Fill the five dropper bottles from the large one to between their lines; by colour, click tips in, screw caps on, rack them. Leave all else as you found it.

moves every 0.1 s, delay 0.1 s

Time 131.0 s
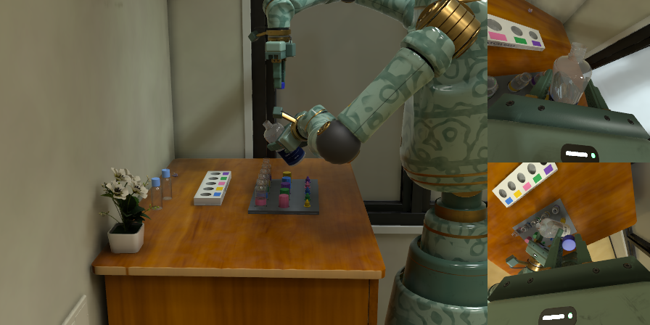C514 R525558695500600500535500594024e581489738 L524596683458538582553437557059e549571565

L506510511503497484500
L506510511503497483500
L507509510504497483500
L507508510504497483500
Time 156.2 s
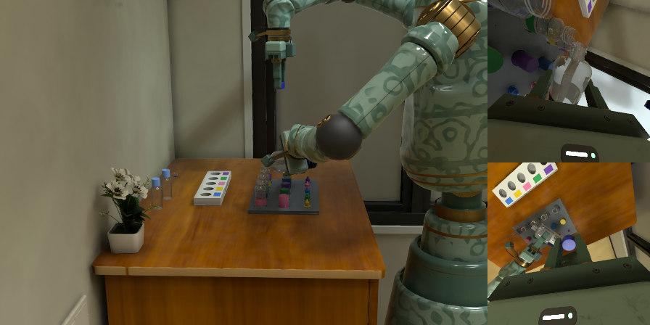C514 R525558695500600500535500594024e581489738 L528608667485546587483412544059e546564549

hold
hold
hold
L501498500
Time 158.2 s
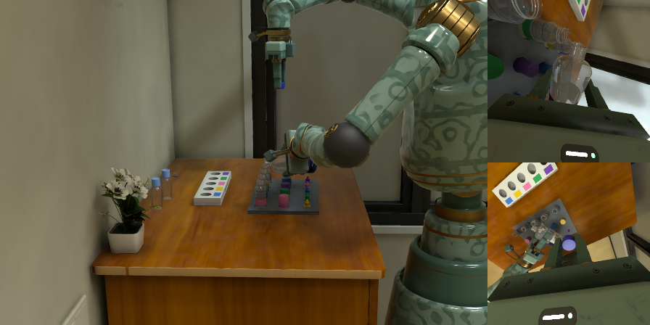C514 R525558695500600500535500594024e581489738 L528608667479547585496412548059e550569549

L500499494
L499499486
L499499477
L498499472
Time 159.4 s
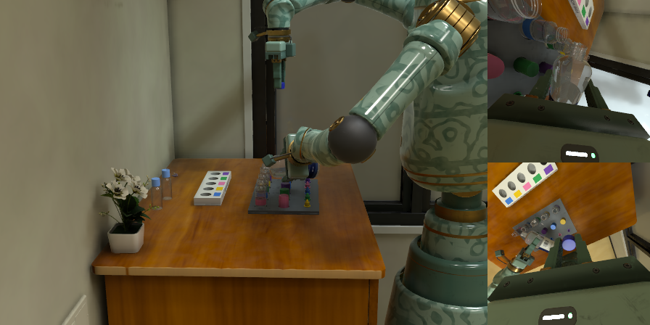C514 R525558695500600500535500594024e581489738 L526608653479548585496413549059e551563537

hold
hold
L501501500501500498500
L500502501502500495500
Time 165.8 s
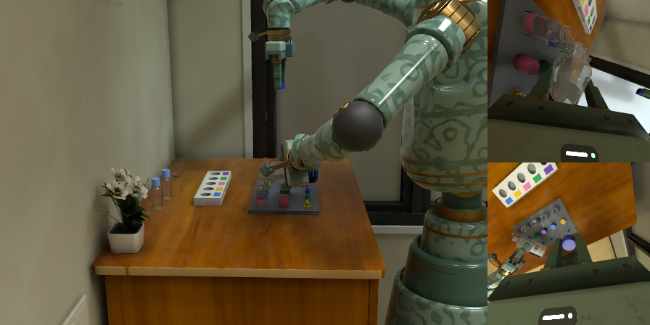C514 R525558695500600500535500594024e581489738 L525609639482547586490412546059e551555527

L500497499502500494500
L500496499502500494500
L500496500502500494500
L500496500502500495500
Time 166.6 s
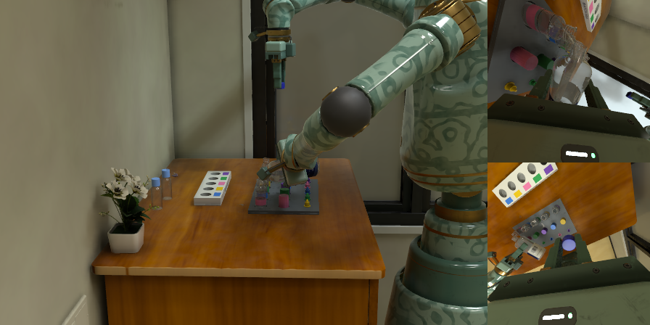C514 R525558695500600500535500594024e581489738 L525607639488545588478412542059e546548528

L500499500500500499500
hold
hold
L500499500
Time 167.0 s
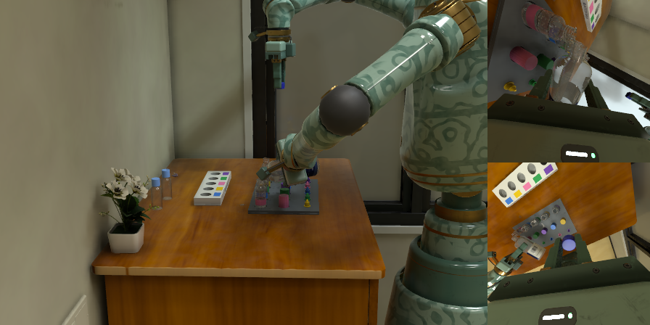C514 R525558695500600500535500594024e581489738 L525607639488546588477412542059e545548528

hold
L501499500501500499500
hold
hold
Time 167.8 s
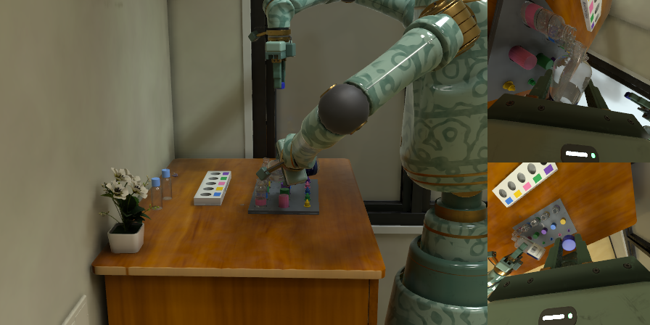C514 R525558695500600500535500594024e581489738 L525607639489545588476412542059e545547528

hold
L501499499
hold
L501499500501500499500
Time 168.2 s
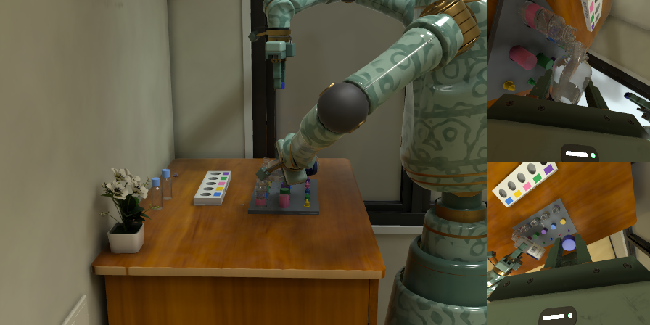C514 R525558695500600500535500594024e581489738 L525606639489545588476412542059e545547528

hold
L500499500
hold
hold
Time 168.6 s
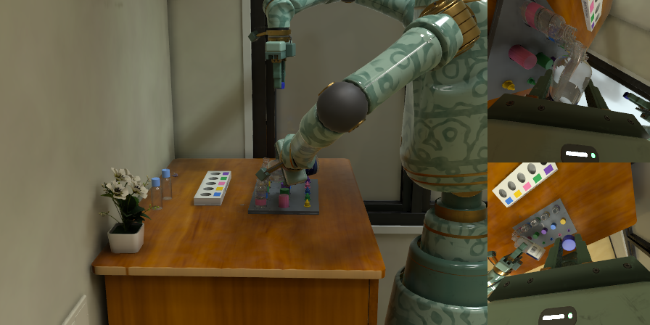C514 R525558695500600500535500594024e581489738 L525606639489545589475412541059e544546528

L501502500498500504500
L501504500497500509500
L501503500497500511500
L501501499497500510500
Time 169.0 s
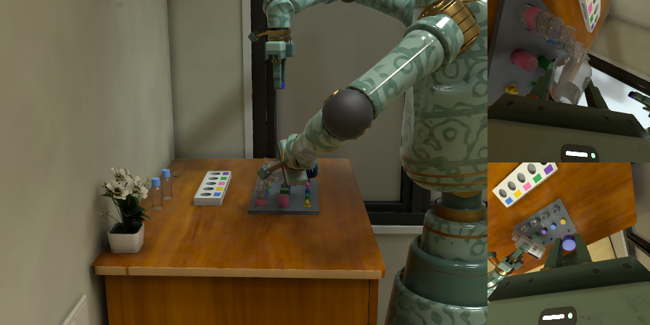C514 R525558695500600500535500594024e581489738 L525608639485546587484412544059e548551527

L501499499497500507500
L500498500498500504500
L501498500
L501498500
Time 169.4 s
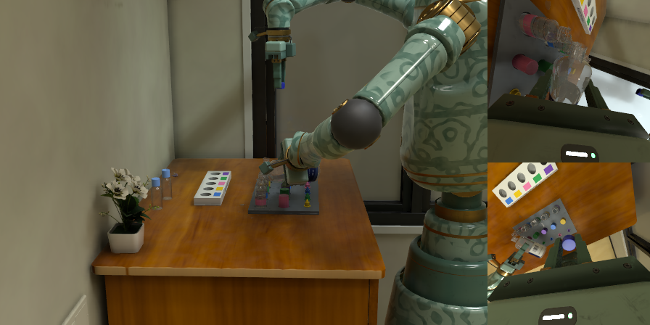C514 R525558695500600500535500594024e581489738 L525607639481548586491412547059e551554526

hold
hold
hold
hold
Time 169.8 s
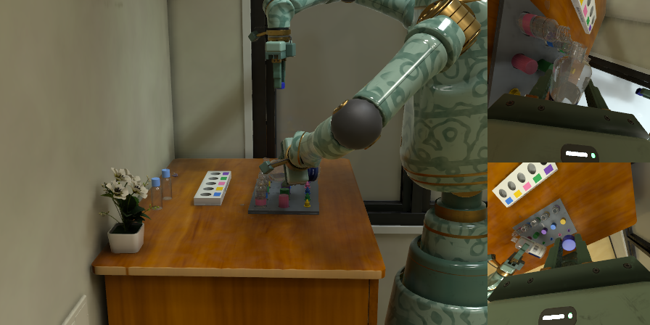C514 R525558695500600500535500594024e581489738 L525607639481548586491412547059e551554526

hold
hold
hold
L500499500
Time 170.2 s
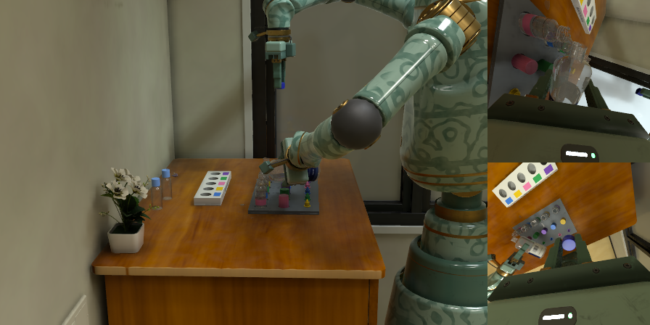C514 R525558695500600500535500594024e581489738 L525607639481548586491412547059e551554526

L500497500
L500495500500500502500
L500492501499500504500e505504498
L500489502498500506500e506505498
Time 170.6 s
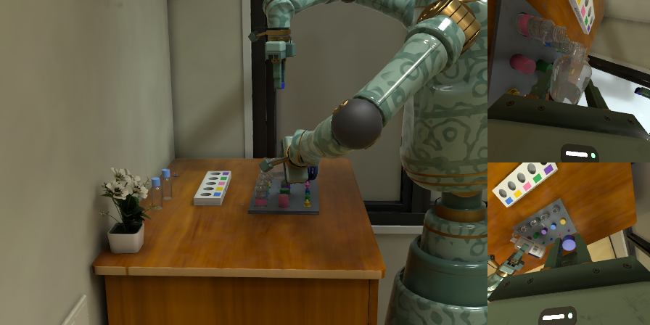C514 R525558695500600500535500594024e581489738 L525605639480548586493412548059e551554526

L500487504498501509500e505506500
L498488506498502512500
L497489509497502514500
L496490511497502516500
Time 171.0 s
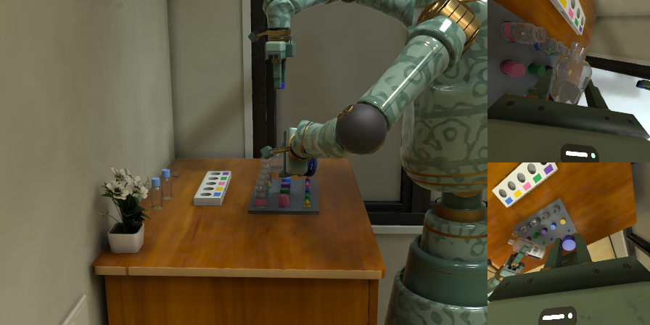C514 R525558695500600500535500594024e581489738 L524601642474547584509414551059e553557527

L497491512497503517500
L497491512497503517500
L496491513497503517500
L496491513497503518500
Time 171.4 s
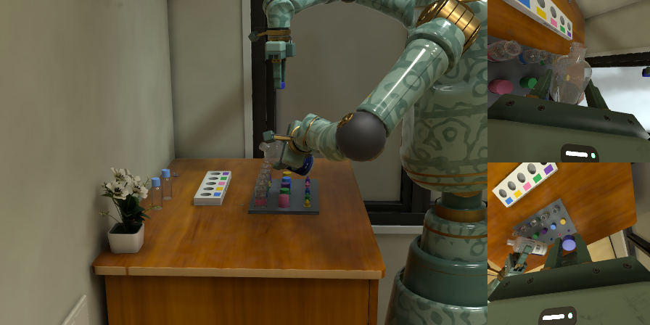C514 R525558695500600500535500594024e581489738 L522597647466543584533422554059e553561531

L497490513497503518500
L497490512497502517500
L497491512496502517500
L497491513496503517500
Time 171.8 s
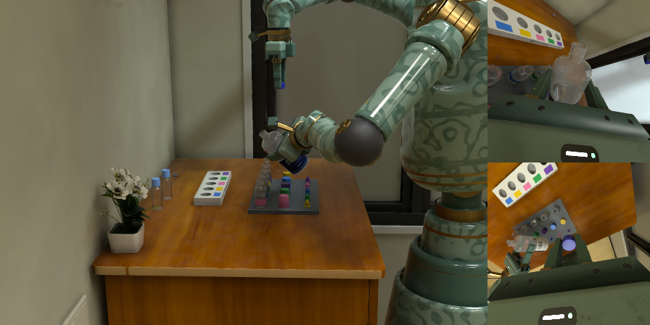C514 R525558695500600500535500594024e581489738 L520593653458537583554437556059e553565536

L497490513497503517500
L497490512497503517500
L498490512497503517500
L498490513497503517500
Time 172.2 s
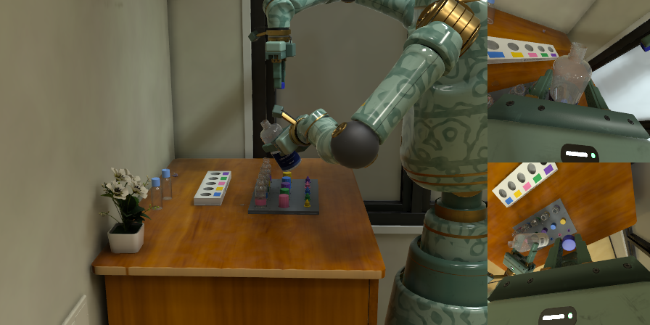C514 R525558695500600500535500594024e581489738 L519589659454530583571456555059e552567541

L497491513497503517500
L497490513497503517500
L498490513497503517500
R500500499 L498490512497503517500
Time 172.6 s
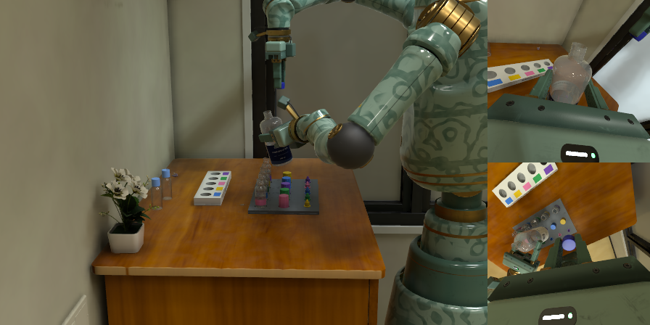C514 R525558695500600500535500594024e581489738 L518586664451522584581476553059e551568545

R498500493 L498491511497503516500
R496499484 L498492509497502513500
R493499469 L499494506498502509500
R490499456 L500496504499501506500
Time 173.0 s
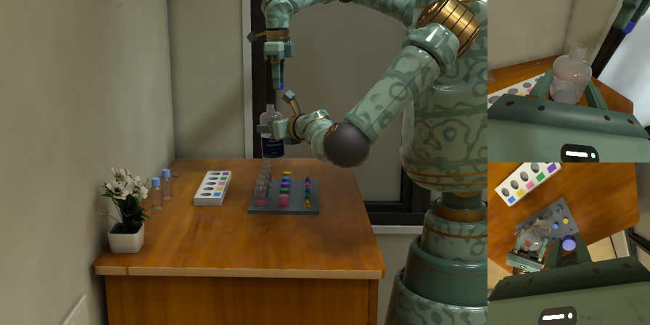C514 R523558690500600500535500594024e579489735 L517582668450515585586496551059e550569549

R488500450
R488502452 L500499500
R491505464500499501500
R495508478
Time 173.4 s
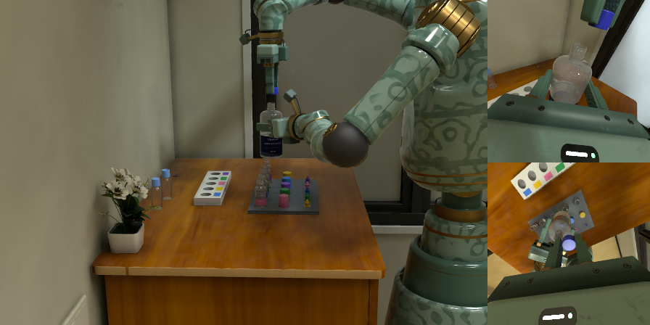C514 R518559668500600501534499594024e567490719 L516582669450513586586500550059e550569550

R498506490
R500502497
hold
hold
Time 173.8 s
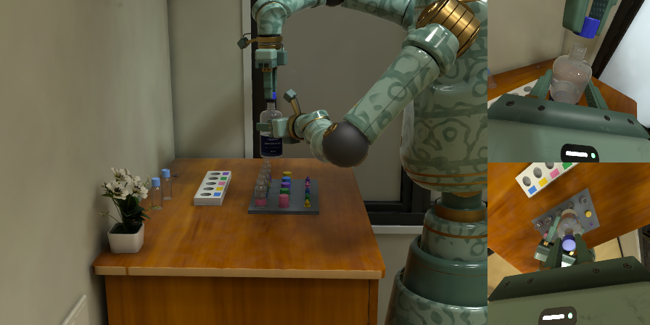C514 R517561666500600501534500594024e566491717 L517582669450514586586500550059e550569550

hold
R500502501
R500504501
R500506501
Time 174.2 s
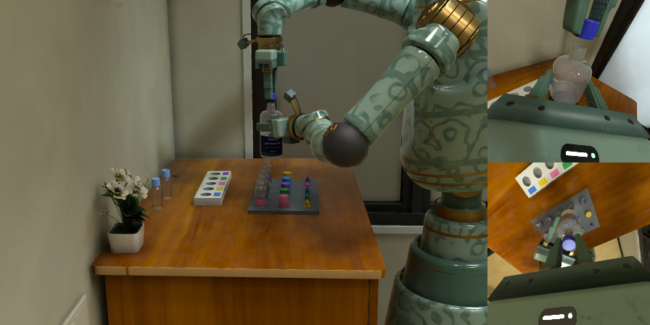C514 R517562666500600501534500594024e566492717 L517582669450514586586500550059e550569550

R500508501
R500509501
R501508500
R501507500
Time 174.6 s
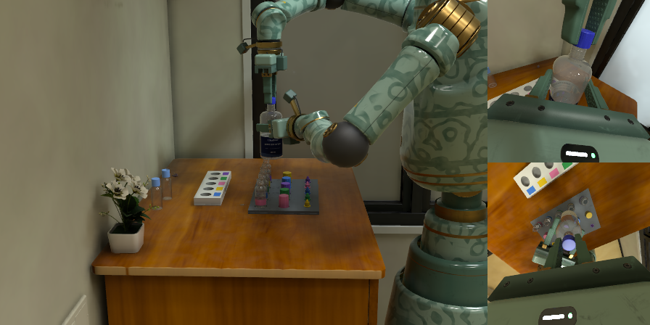C514 R517564666500600500534500594024e565494717 L517583669450514585586500551059e550569550

R501508500
hold
hold
hold
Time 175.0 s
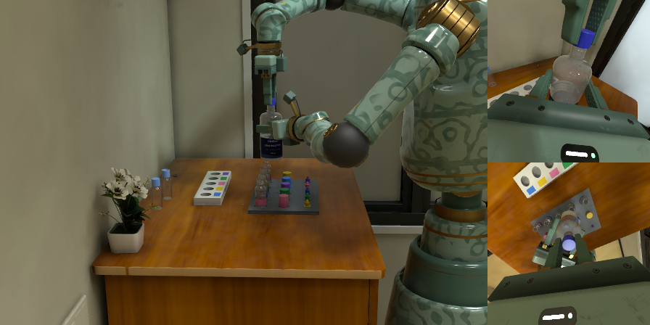C514 R516565666500600500534500594024e565494717 L516583669450514585586499551059e550569550

hold
R501504500
hold
hold
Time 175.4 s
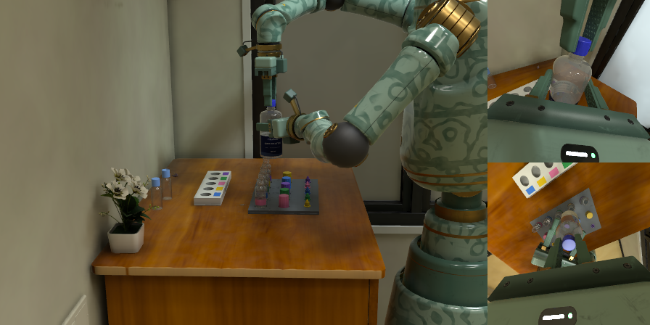C514 R517566666500600500534500594024e565494717 L516582669450513586586500550059e550569550

hold
hold
R501503500
R500502500
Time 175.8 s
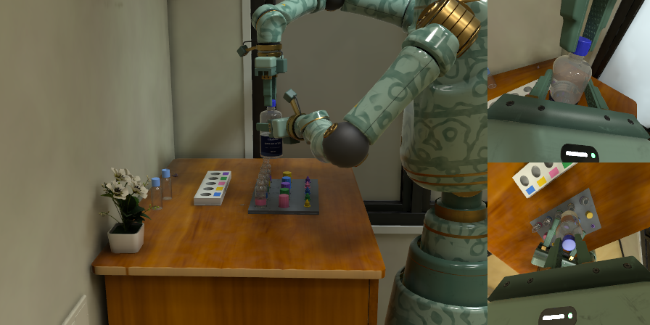C514 R517566666500600500534500594024e565494717 L517582669450513586586500550059e550569550

R500502500
R501502501
R501503501
hold
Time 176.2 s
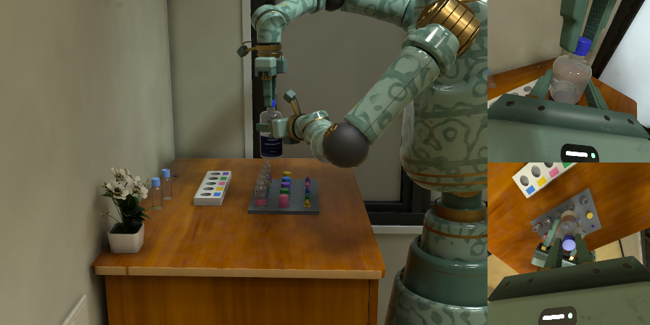C514 R517566666500600500534500594024e565495717 L517582669450514586586500550059e550569550

R501503500
R501503500501501501500
hold
R501502500500500500500
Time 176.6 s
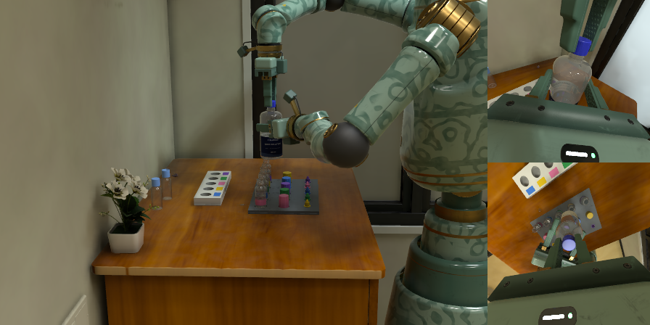C514 R517566666499600500535500594024e565495717 L517582669450513586586500550059e550569550

R501502500500500500500
R501500500 L501499500
hold
hold
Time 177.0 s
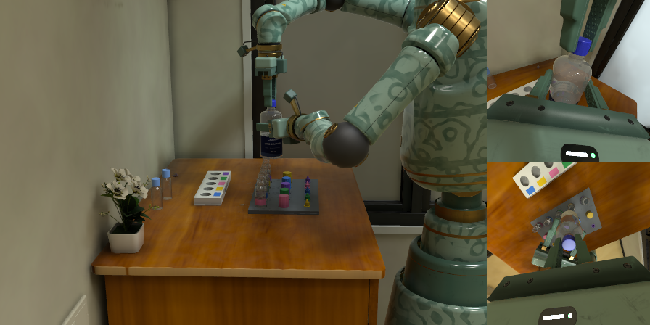C514 R517566666499600500535501594024e565495717 L517582669450513586586500550059e550569550

hold
R500500500
R500500500500502500500
R500500500500521500500
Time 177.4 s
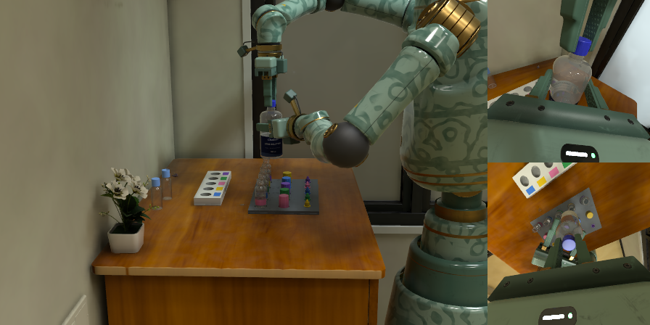C514 R517566666500600500535501594024e565495717 L517582669450513586586500550059e550569550

R501500500500542500500
R501500499501553500500
R500500499501555500500
R500499499500556500500
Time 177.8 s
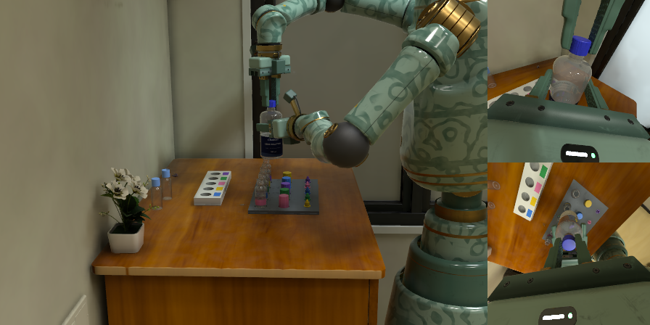C514 R517566666500600500588500547024e565496718 L517582669450513586586499551059e550569550

R500499500500555500500
R500500500500555500500
R500500499500556500500
R500499499500556500500
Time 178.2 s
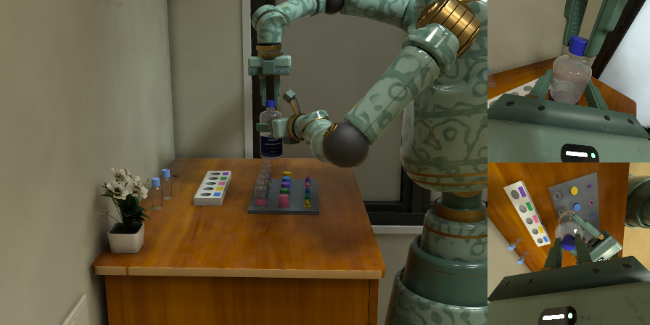C514 R517566666500600500594500467024e565497718 L516582669450514585586499551059e550569550

R500499499500555500500
R500499499500555500500
R499499500500556500500
R499499500500556500500
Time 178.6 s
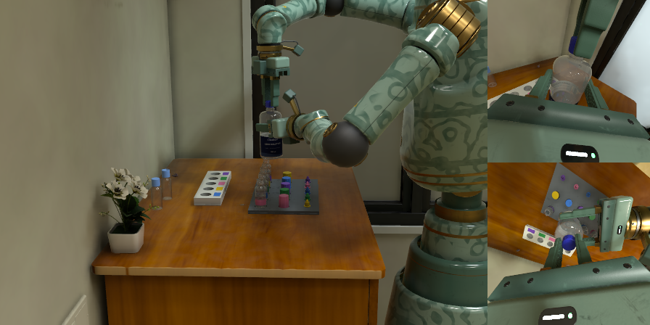C514 R517566666500600500539500408024e565499719 L516582669450514585586499551059e550569550

R499499500500555500500
R499499500500555501500
R499498500500556501500 L502499500
R499499500500556500500
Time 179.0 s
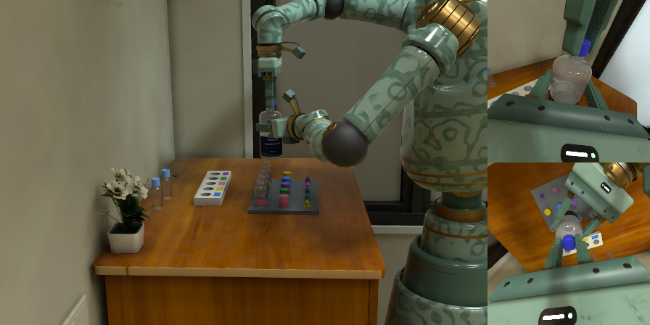C514 R517566666500600500459500409024e564501720 L516582669450514585586499551059e549568550

R499499500500556500500
R499499500500555501500
R499499500500555501500
R499498501500556500500
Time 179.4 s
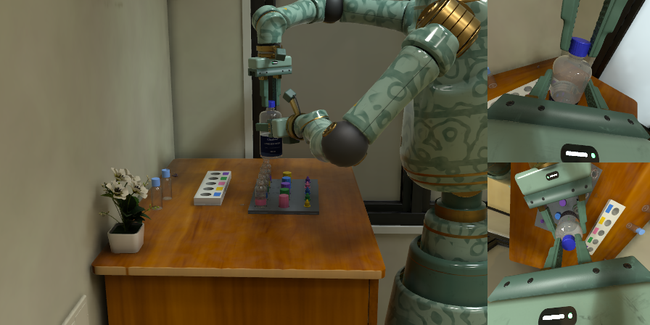C514 R517566666500600500405500468024e564504720 L516582669450514585586500551059e549568550

R499498501500556500500
R500499501500556501500
R500499500500553501500
R500499500500534501500
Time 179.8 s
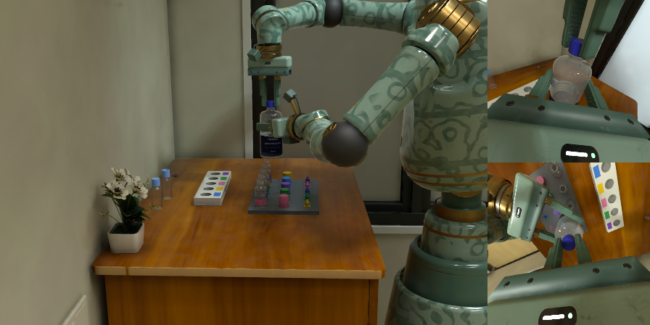C514 R517566666500600499412500548024e564508721 L517582669450513586586500550059e550569550

R500499500500513500510
R500498501500503500509
hold
hold
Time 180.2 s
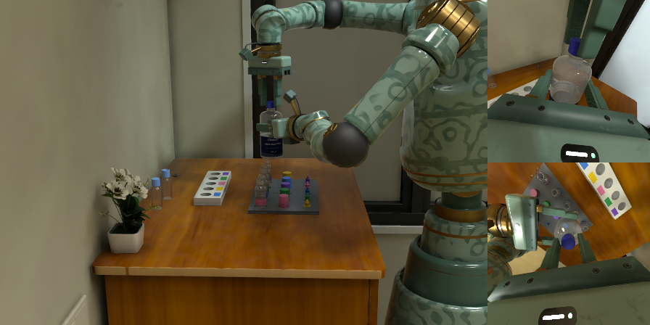C514 R517566666500600499419500558033e564508721 L517582669450514586586500550059e550569550

hold
hold
R500500499500476501500
R500500499500453501500
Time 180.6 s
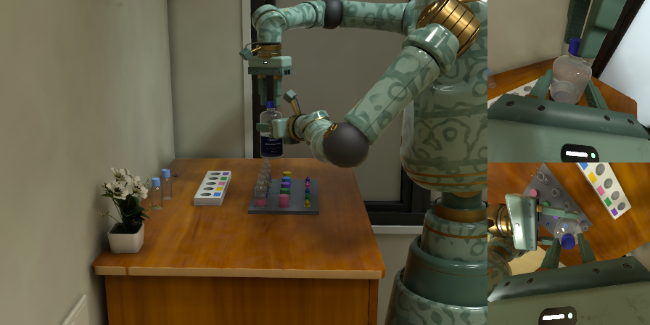C514 R517566666499600499412500547033e564507721 L517582669450514586586500550059e550569550

R501499500500445500500
R501499500500446500500
R501499500500445500500
R501500500500445500500
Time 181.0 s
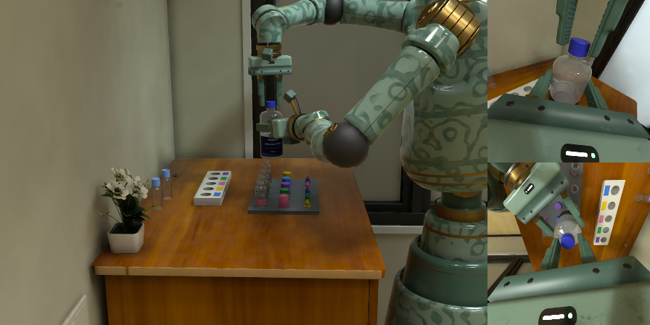C514 R517566666500600500403500477033e564505720 L517582669450514586586500550059e550569550

R500499500500445501500
R500499500499444501500
R501499500500444500500
R501500500500445500500
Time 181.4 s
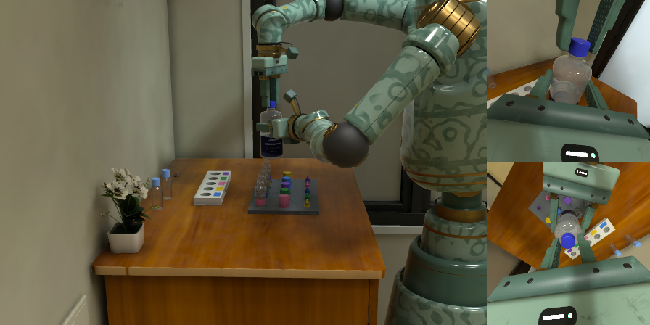C514 R517566666500600500461499408033e565501720 L517582669450514586586500550059e550569550

R500500499500445500500
R500499500500445500500
R500499500500445501500
R501499500499445501500
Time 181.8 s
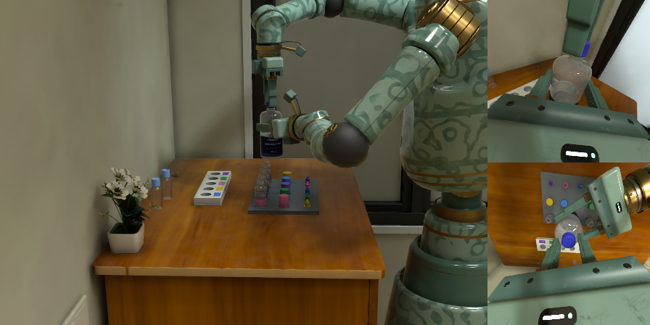C514 R516566666499600500542500409033e565499719 L517582669450514586586500550059e550569550

R501500500500445500500
R501499500500445500500
R501499500500445500500
R500499500500445500500
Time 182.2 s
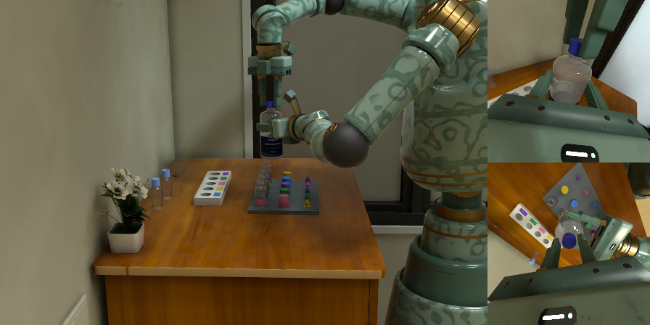C514 R517566666500600500595500469033e565497718 L517582669450514586586500550059e550569550

R500500500500445500500
R501500500500444500500
R501499500500444500500
R501499500499445500500
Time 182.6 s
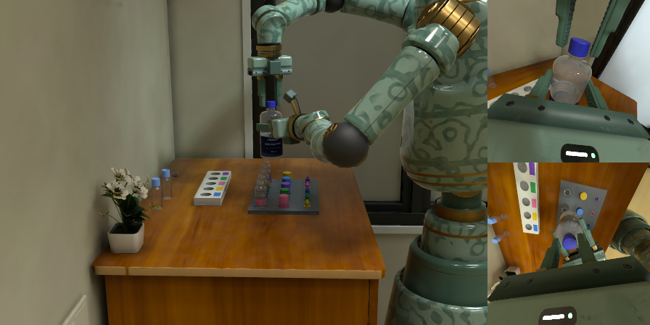C514 R517566666500600500587500549033e565495718 L517582669450514586586500550059e550569550

R500499499499445500500
R500500500500448500500
R501502500500467500500
R501504500
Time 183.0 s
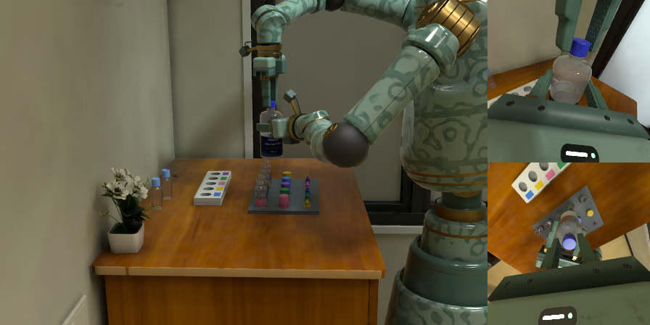C514 R517567666500600500536501593033e565495717 L517582669450514586586500550059e550569550

hold
hold
hold
R501499499500500501485
